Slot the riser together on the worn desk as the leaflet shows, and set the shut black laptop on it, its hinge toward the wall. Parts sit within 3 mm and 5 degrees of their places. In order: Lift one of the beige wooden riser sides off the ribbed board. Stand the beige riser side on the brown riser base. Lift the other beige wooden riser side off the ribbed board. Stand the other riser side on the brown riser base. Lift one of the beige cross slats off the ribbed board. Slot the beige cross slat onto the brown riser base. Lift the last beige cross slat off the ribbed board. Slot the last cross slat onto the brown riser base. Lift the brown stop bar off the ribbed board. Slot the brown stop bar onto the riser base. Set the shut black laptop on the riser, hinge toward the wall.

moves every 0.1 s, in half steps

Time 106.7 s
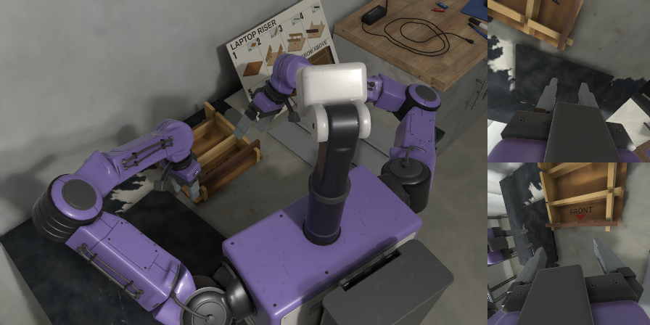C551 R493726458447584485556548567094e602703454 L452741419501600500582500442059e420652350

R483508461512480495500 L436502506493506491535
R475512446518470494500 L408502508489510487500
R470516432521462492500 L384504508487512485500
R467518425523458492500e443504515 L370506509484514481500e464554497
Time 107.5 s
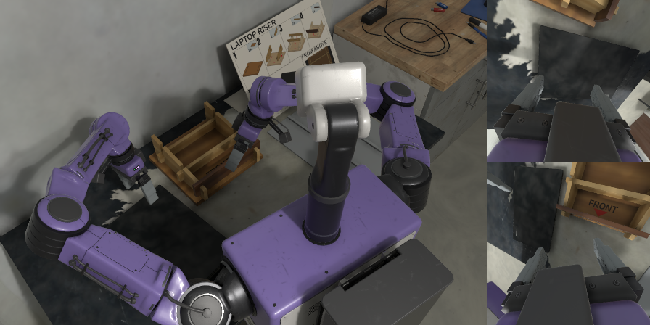C551 R484730437460591486528526592094e586703458 L419744422517598486572478435094e410666350

R467516421525456492500 L452576504496504496500
R467516423525456492500e416492501 L468580503498502498500
R467518423525456492500e409494496 L480568504
R467518423525456492500e409492492 L488552501
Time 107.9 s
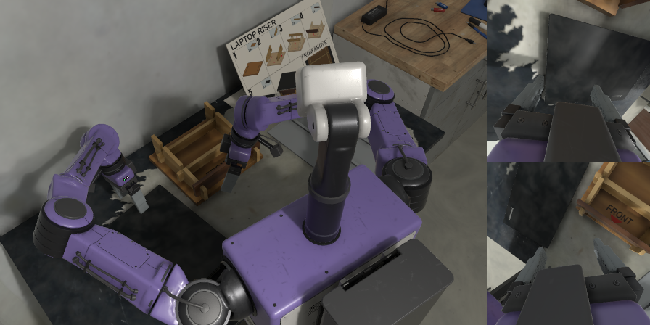C551 R479733425468594491504511599094e573701459 L412757423519597483570475434094e409673354

R465516421525458492500e411488490 L494530501
R465516421525458492500e408486484 L498514500
R465516423525456492500e408484478
R465516423525456492500e407488472
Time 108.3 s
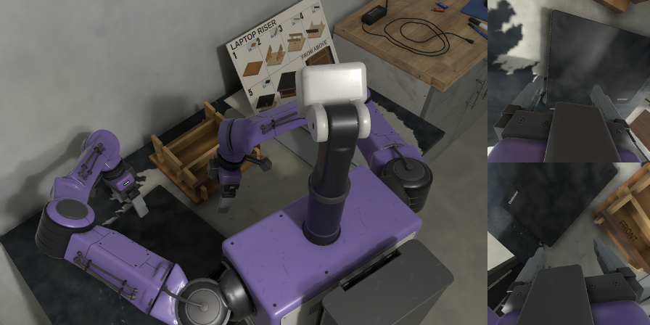C551 R473736412474597497480497598094e557699457 L411760423518597483570475434094e409675355

R465516423525456492500
R465516423525456492500
R465516423525456492500
R465516425525458492500e411488448
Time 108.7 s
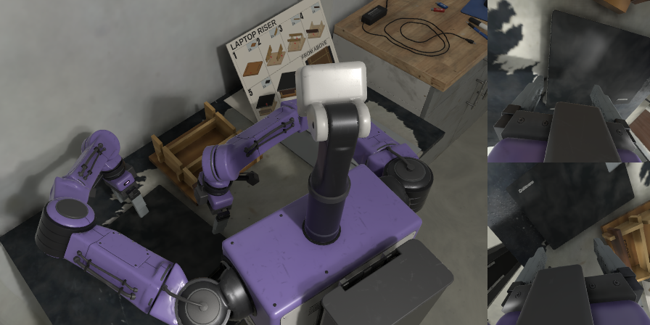C551 R467739399479598505456485589094e542696450 L411761423518597483570475434094e409675355

R465522427523460492500
R468532431522464494500
R471548438518470494500
R475566446514476497500e452534456
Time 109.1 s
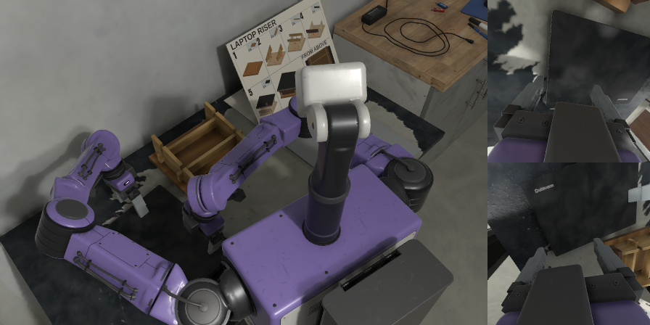C551 R462744388481597514437477575094e529696441 L411761423518597483570475434094e409675355

R478576454508482497500e462546461
R482580459506488499500e471554464
R485568469504492500500
R490552477502494500500
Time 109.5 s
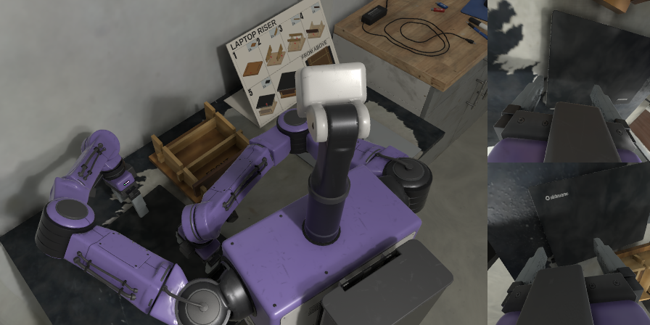C551 R458756381482597517431475568094e523703435 L411760423518597483570475434094e409675355

R495530486
hold
hold
hold
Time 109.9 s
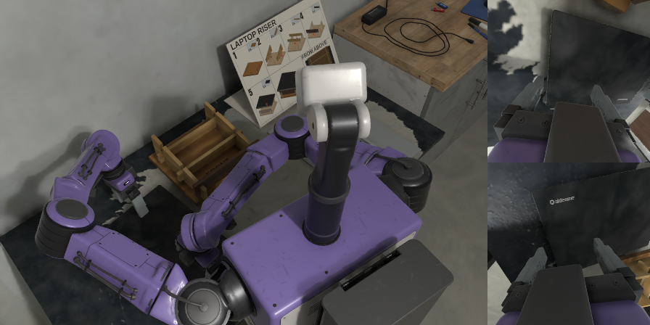C551 R457760379481597517430475567094e522705434 L411761423518597483570475434094e409675355

hold
R500506500 L500506498
R498514502 L502514498
R498528504 L504528498
R498538504e504526498 L504538498
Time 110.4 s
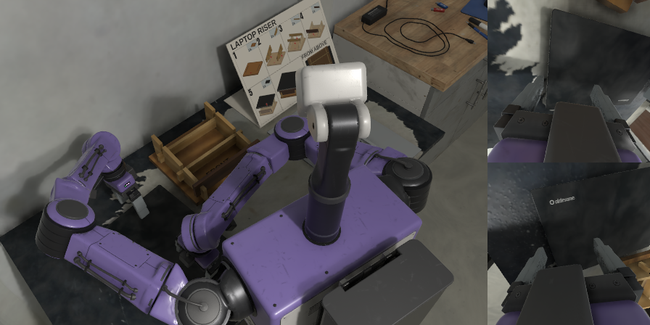C551 R457762379481597517430475567094e523706433 L411762423518597483570475434094e409676355

R498546502e504532496 L502546498
R498546502e504530496 L502546498
R500540500e504526496 L500538498
R500528500 L502528498
